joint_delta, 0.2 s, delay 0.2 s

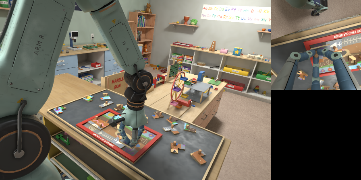R joints 100 19 133 19 31 -73, -82 -348 75, 1 0 -100, 72 -70 1, 6, tips 0 -10 145, 11 6 145, -10 6 146. Torso joints 258. Base. Camera -388 97 511, 53 -76 -39, -80 -60 8

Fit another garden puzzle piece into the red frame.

R500537508516454481494t500510494i486493492m514492491 B500500500
